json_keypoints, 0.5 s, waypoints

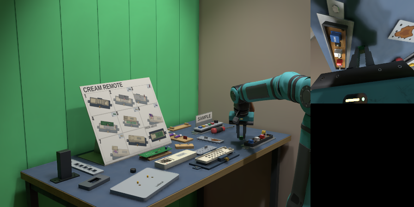R 424 -361 35, 10 -30 -95, 94 34 0, 16. Camera -244 1280 514, 57 -80 -18, -82 -58 -1
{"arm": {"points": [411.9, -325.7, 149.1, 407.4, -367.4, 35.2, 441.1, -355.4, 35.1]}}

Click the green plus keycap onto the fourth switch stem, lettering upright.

{"arm": {"points": [375.2, -352.6, 182.3, 365.8, -391.2, 68.6, 385.8, -390.9, 68.6]}}
